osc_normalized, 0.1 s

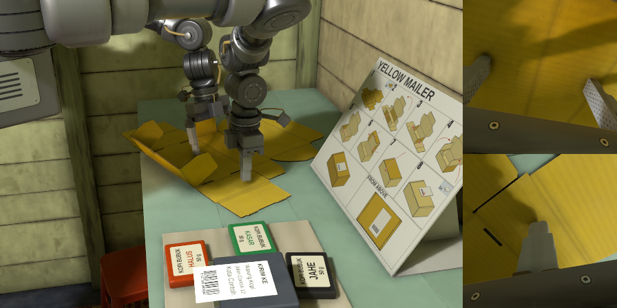R 527 -145 28, 1 0 -100, -37 -93 0, 0. L 586 51 17, 0 -26 -97, 100 -1 0, 110. Base. Camera -114 -911 571, 55 71 -44, 78 -62 -1

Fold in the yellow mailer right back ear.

[0.093, -0.040, -0.005, 0.002, -0.003, 0.108, 1.00, 0.000, 0.000, 0.000, 0.000, 0.000, 0.000, -1.00, 0.000, 0.000, 0.000]
